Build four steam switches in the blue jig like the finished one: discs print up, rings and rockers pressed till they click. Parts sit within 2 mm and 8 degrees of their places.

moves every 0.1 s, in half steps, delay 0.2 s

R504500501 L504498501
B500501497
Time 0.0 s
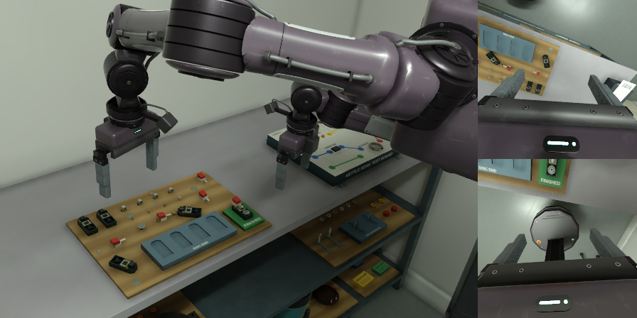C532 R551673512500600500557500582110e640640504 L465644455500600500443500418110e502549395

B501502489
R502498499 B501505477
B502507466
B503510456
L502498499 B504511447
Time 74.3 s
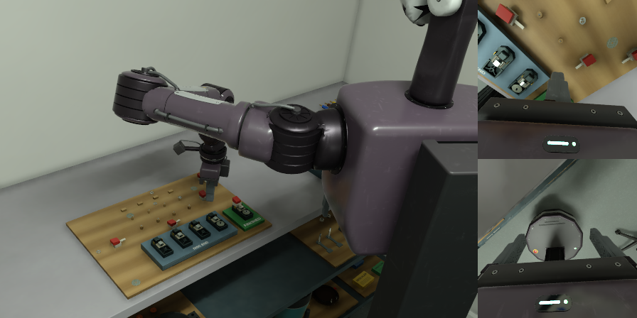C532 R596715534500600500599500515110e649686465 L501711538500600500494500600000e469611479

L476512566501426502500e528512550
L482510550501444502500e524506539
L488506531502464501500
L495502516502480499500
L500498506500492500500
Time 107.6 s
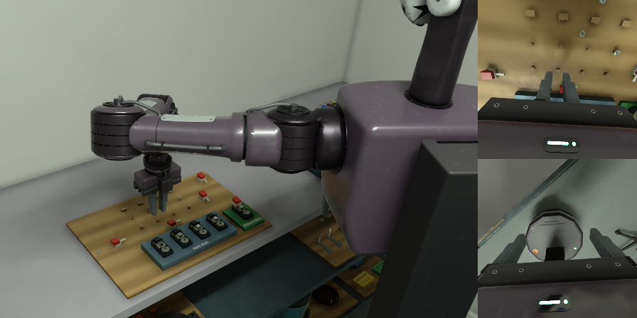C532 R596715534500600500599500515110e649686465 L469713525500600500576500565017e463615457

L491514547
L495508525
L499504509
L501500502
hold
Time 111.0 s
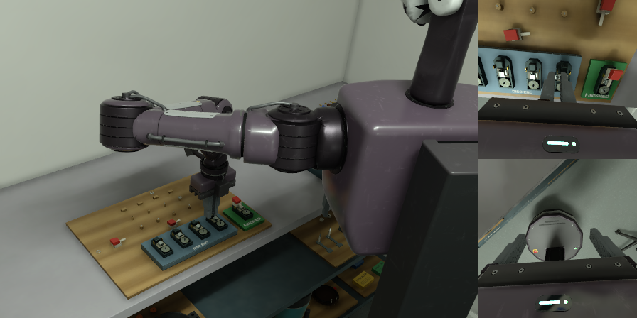C532 R596715534500600500599500515110e649686465 L507710515500600500576500565009e464617462

L514500492
hold
hold
hold
L501504498
L501508498e502498508
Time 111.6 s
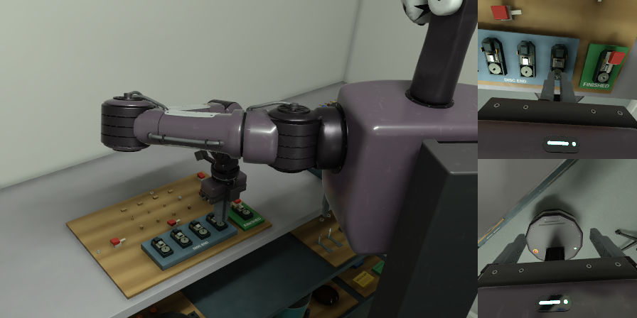C532 R596715534500600500599500515110e649686465 L511710513500600500576500565009e464617462

L502506499e500496506
L502502501
L501504498
L501504498
hold
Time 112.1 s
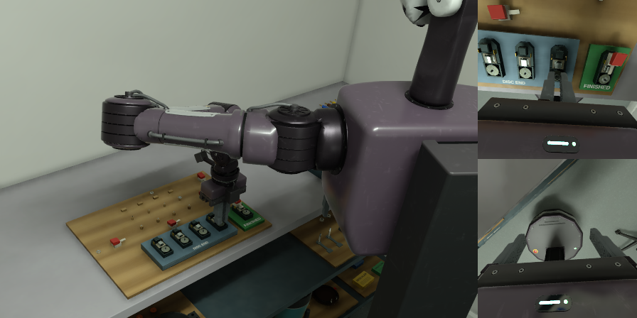C532 R596715534500600500599500515110e649687465 L511712513500600500576500565009e464617463

hold
hold
L501500498500500500504
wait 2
L502496499
L502494499500500500494
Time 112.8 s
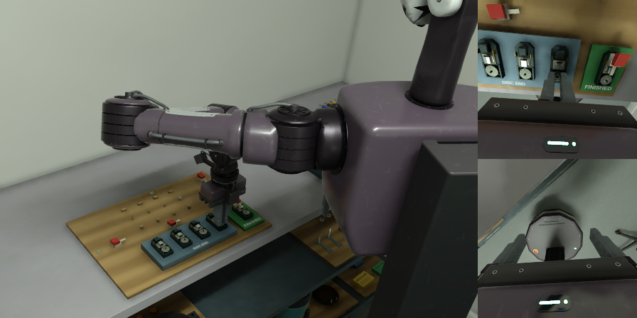C532 R596715534500600500599500515110e649687465 L511713513500600500576500565013e464617463

L504494499500500500495
hold
hold
hold
hold
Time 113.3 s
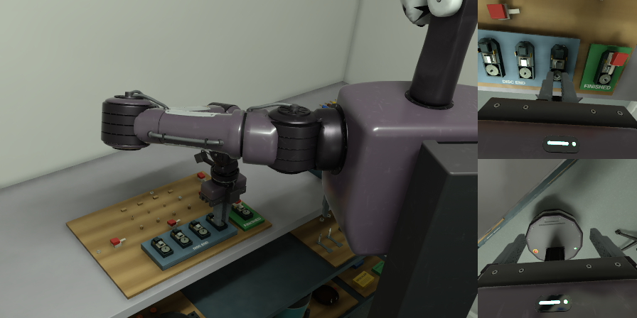C532 R596715534500600500599500515110e649687465 L511712513500600500576500565005e464617463

hold
L501502498
L501506498
L502512499
L502518499
L501524498
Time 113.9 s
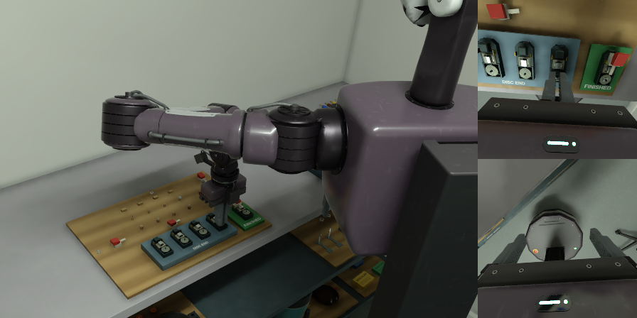C532 R596715534500600500599500515110e649687465 L511713513500600500576500565006e464617463

L501530498
L501532498
hold
hold
L501514498
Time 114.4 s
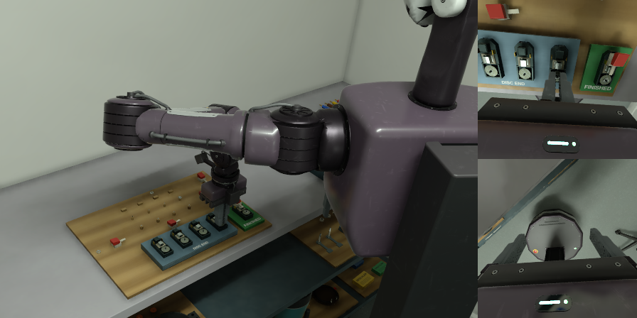C532 R596715534500600500599500515110e649686465 L511713513500600501576500565006e464617464

L501498498
L501486498
L498478501500500500511
L484482517501492502500
L462492541502484501500
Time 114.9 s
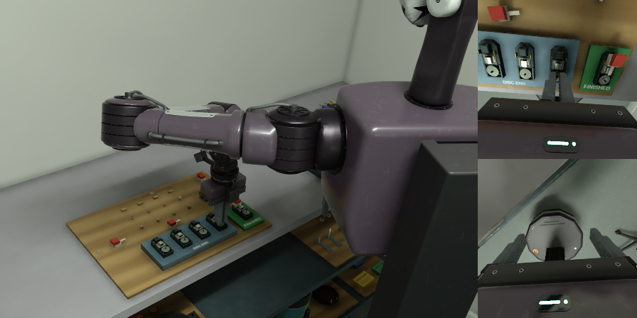C532 R596715534500600500599500515110e649687465 L510711513500600499576500565006e464617463

L436500570500474500500
L417504590500468500500
L413512593500466500500e512498545
L419520585500468500500
L440516564502476501500
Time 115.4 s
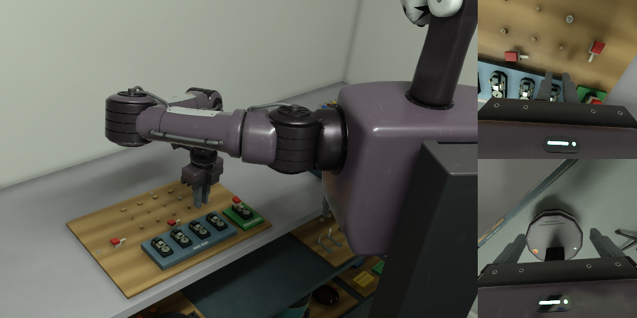C532 R596715534500600500599500515110e649687465 L492712533500600499557500582017e466617469

L464512538502484501500
L481506520501492502500
L492502509501496502500
L499500502
hold
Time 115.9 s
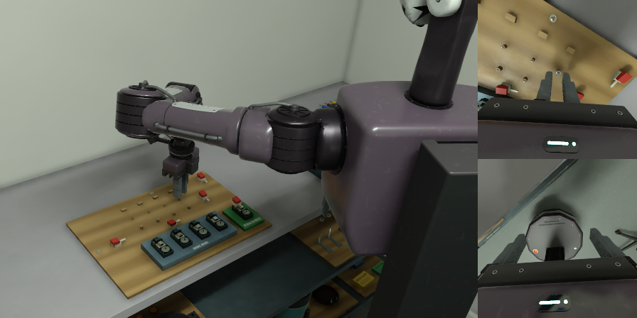C532 R596715534500600500599500515110e649687465 L482715543500600500545500589017e468618477

hold
hold
L503510497
L503520497
L503516497
hold
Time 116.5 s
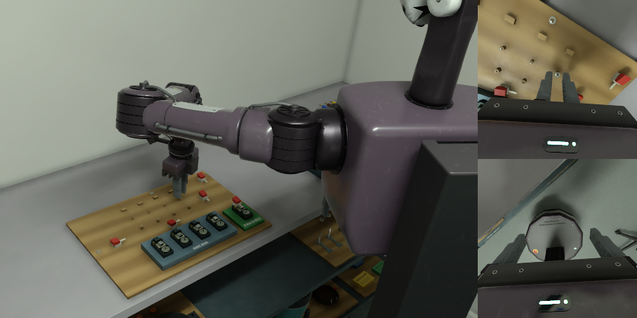C532 R596715534500600500599500515110e649687465 L482717543500600500545500589017e468619477

hold
L501498498500500500492
hold
hold
hold
L502498499500500500497
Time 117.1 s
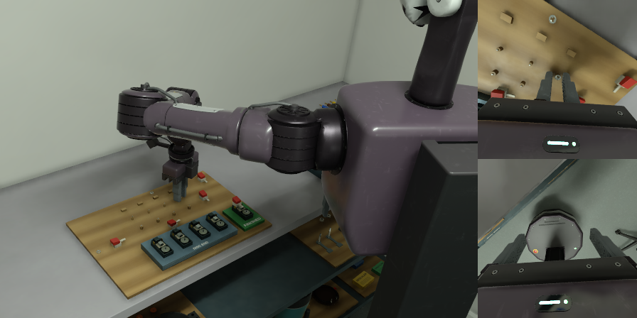C532 R596715534500600500599500515110e649687465 L482718543500600500545500589009e468619477

hold
hold
L501484498
L505472494
L512472478500506500500
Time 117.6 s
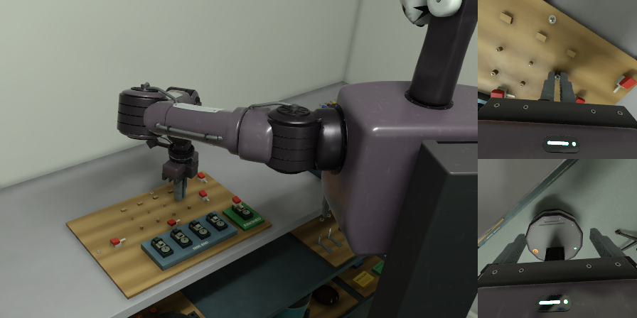C532 R596715534500600500599500515110e649687465 L482718543500600499545500589009e468619477

L520480456500512500500
L531480432500518500500
L542476412500524500500
L546482404500528500500
L544494405500528500500
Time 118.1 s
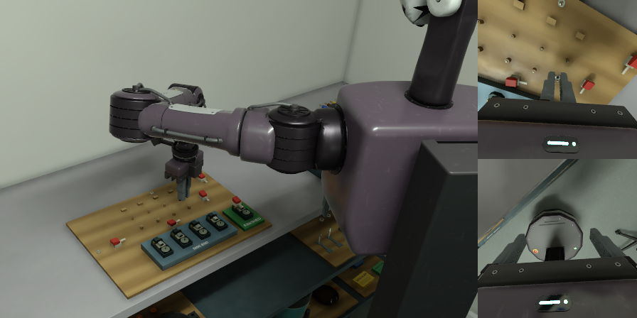C532 R596715534500600500599500515110e649687465 L487712532500600500555500584009e464616465

L543500407498526501500
L539500415498524501500
L531500436500518500500
L521502458499510498500
L512502478499506498500
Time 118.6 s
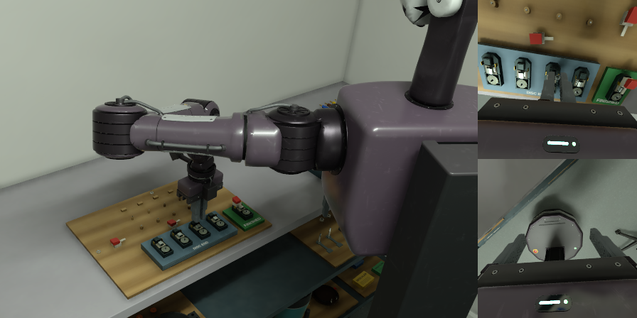C532 R596715534500600500599500515110e649687465 L498710508499600500573501568009e463615449

L505500490
hold
hold
L503504497
L503508497
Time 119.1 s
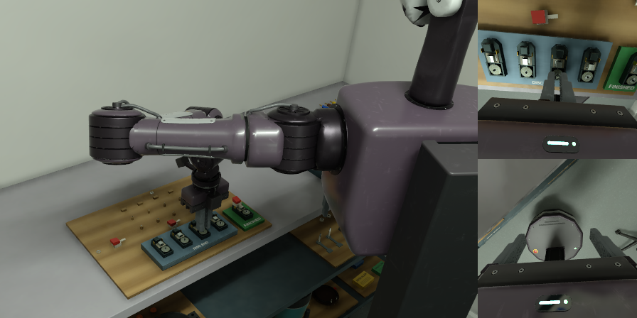C532 R596715534500600500599500515110e649687465 L500711504500600500576500565009e463615447

L504506499
L504504499
hold
L501502498
hold
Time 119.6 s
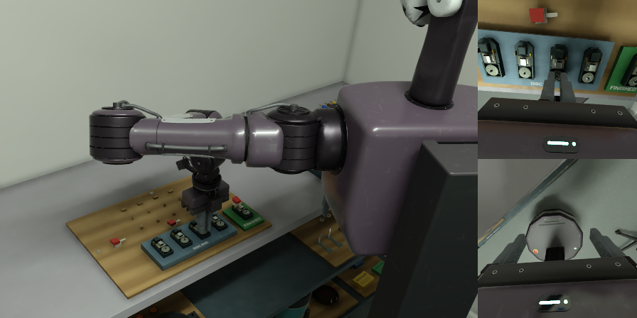C532 R596715534500600500599500515110e649687465 L500712504500600500576500565009e463615448

hold
hold
L502500499
L502502499501500502504
hold
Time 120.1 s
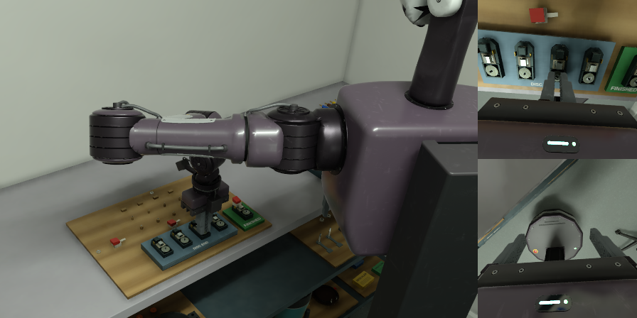C532 R596715534500600500599500515110e649687465 L500713504500600500576500565009e463615448

L501498498500500500500
hold
L502498499
L502494499
L502492499
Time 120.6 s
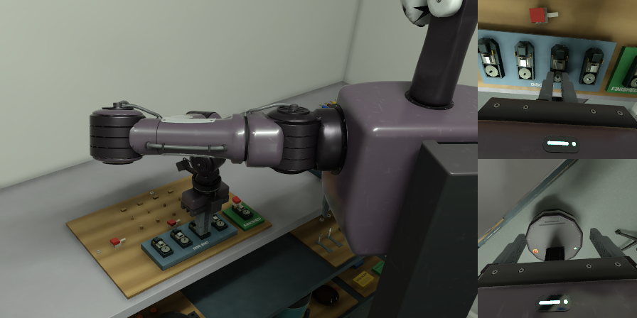C532 R596715534500600500599500515110e649687465 L500713504500600500576500565013e463615448

L502494499
L502496499
hold
L501498498500500500495
hold
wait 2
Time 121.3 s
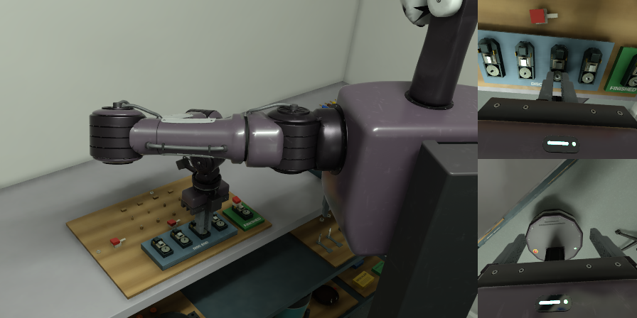C532 R596715534500600500599500515110e649687465 L500712504500600500576500565013e463615448

hold
hold
L502500499
L502504499
L502508499
L501514498
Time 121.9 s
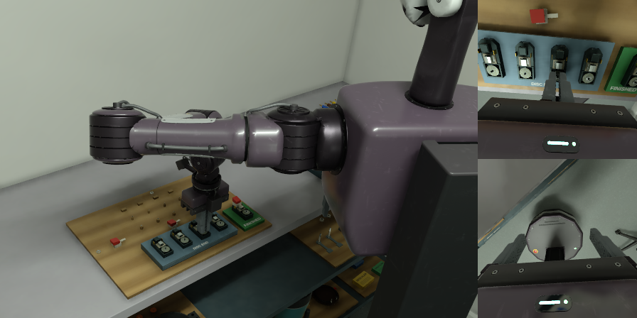C532 R596715534500600500599500515110e649687465 L500713504500600500576500565005e463615448

L501520498
L501528498
L501532498
hold
hold
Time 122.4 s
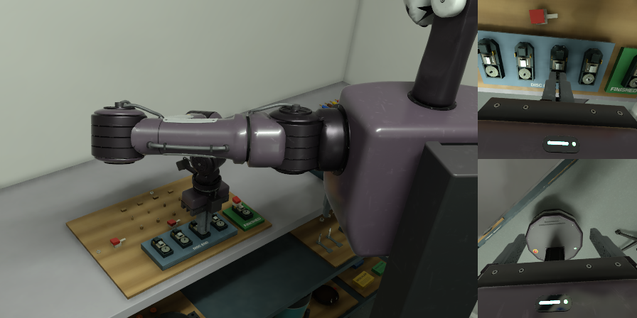C532 R596715534500600500599500516110e649686465 L500713504499600500576500565005e463615448

L501514498
L501498498
L503486497
L499478496502500499512
L480480489
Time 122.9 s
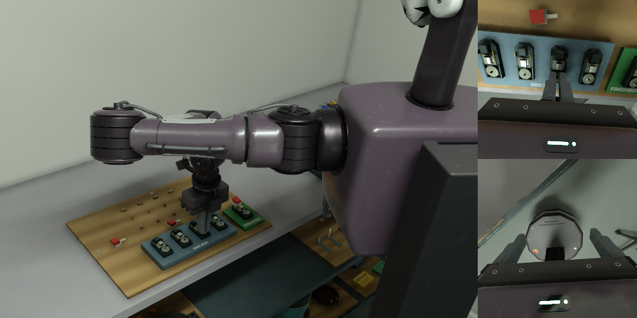C532 R596715534500600500599500515110e649687466 L500712504500600499576501565005e463615448

L453490483
L420498476
L395500471
L383500467
Re499498502 L383500467e512496450
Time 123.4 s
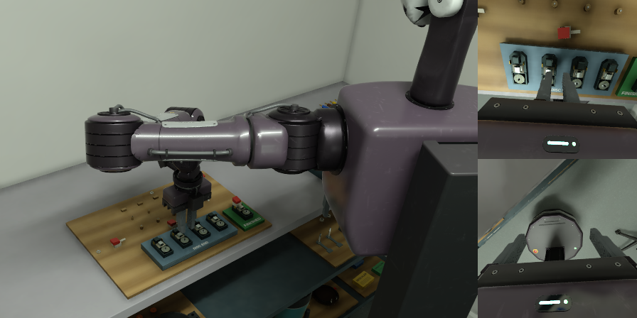C532 R596715534500600500599500515110e649687465 L483710499500600500576500565017e464611434

L388500467
L388500467
L390510467
L399518472
L422518478
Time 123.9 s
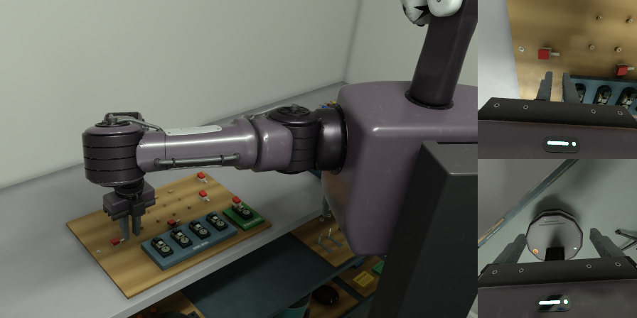C532 R596715534500600500599500515110e649686465 L451711490501600500576499565017e466610425

L447514483
L476516491
L495518497
L502512499
hold
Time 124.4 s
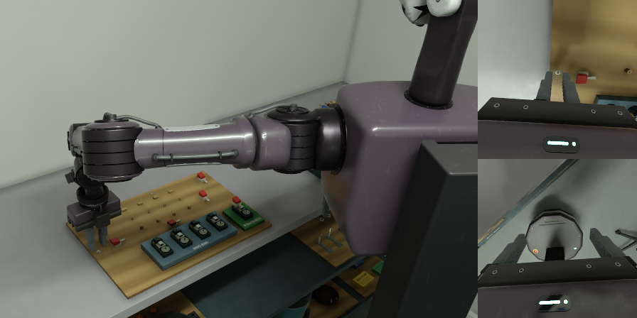C532 R596715534500600500599500515110e649686465 L438717486500600500576500565017e465610428

hold
hold
L504506499
L506516498
L504514499
L502508499
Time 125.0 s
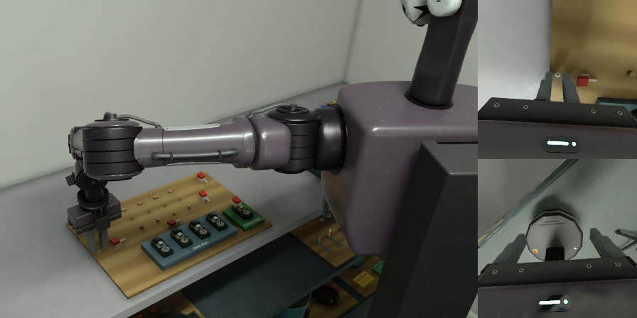C532 R596715534500600500599500515110e649686465 L439718487500600500576500565017e465610429

hold
L503500497
L503500497500500500491
hold
hold
hold
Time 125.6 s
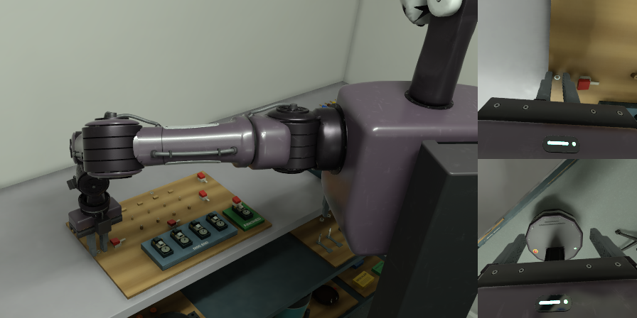C532 R596715534500600500599500515110e649686465 L439720487500600500576500565017e465610430

hold
hold
L502468499
L506440500e505498475
L528450502e507502475
L556476506
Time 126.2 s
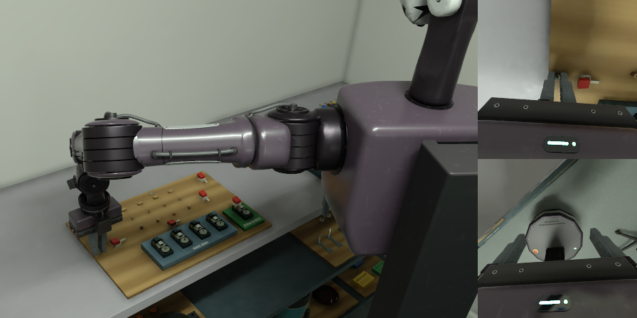C532 R596715534500600500599500515110e649686465 L439716487500600500576500565009e466610427

L588488513
L613488516
L624490516
L622492517
L618498516
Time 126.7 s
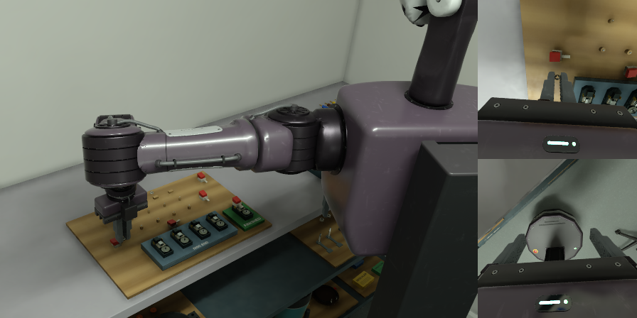C532 R596715534500600500599500515110e649687465 L463710490500600500576500565009e467609424

L608502513
L583502510
L552502507
L528502502
L515500500
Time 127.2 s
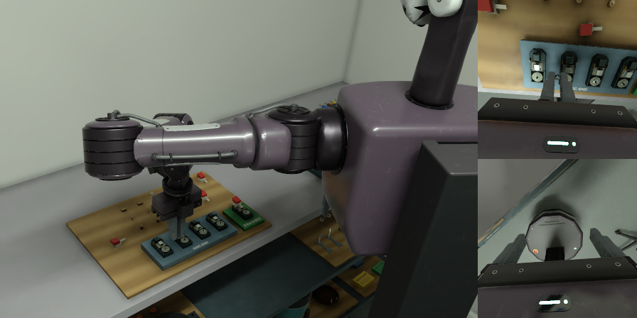C532 R596715534500600500599500515110e649687465 L487710494500600500576500565009e465611431

hold
hold
hold
L502502499
L502506499
L502506499
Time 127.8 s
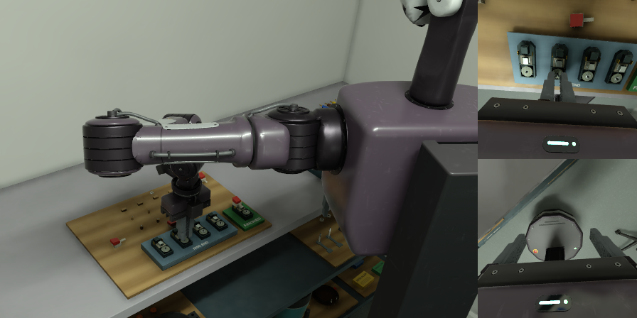C532 R596715534500600500599500515110e649687465 L490710495500600500576500565009e464611433

L502504499
L503504497
L503504497
hold
hold
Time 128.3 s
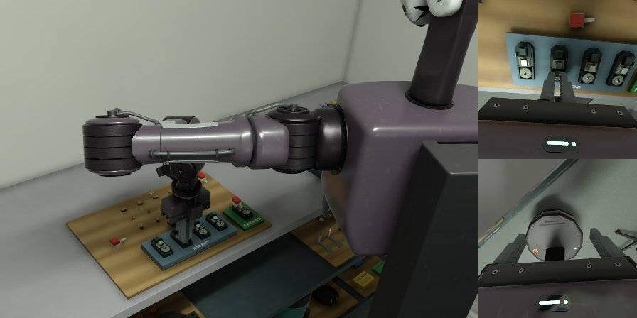C532 R596715534500600500599500515110e649687465 L490712495500600500576500565009e464611433

hold
hold
L501500498500500500504
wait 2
L502496499
L502494499501500502495
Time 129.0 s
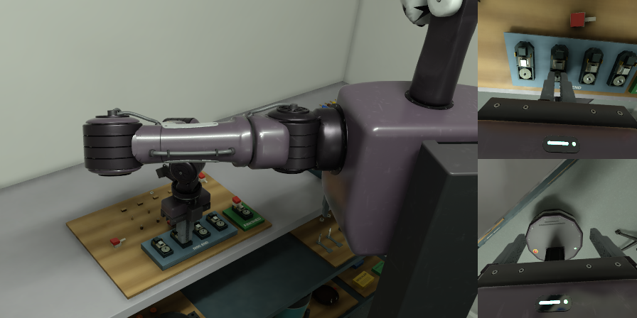C532 R596715534500600500599500515110e649687465 L490713495500600500576500565012e464611433

L502494499
L502496499500500500500
hold
hold
hold
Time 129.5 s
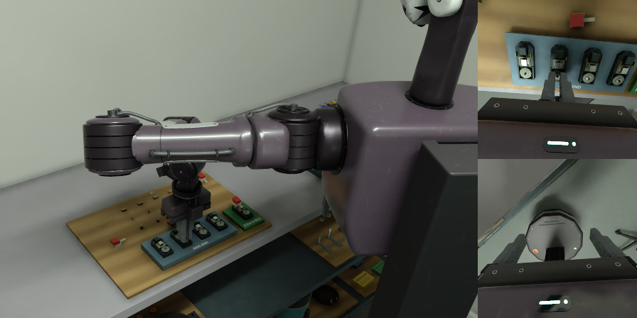C532 R596715534500600500599500515110e649687465 L490712495500600500576500565005e464611433

hold
L501502498
L501506498
L502510499
L501518498
L501524498
L501530498
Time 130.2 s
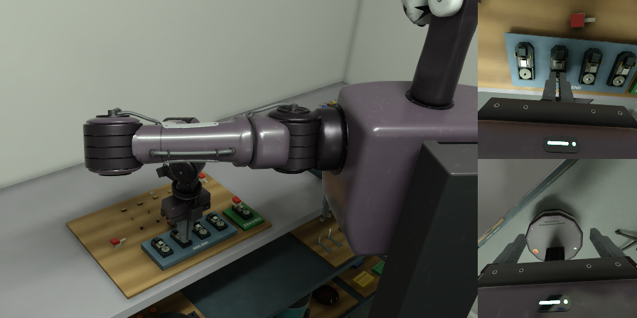C532 R596715534500600500599500515110e649686465 L490713495500600500576500565005e464611434

L501532498
hold
hold
L501514498
L501498498
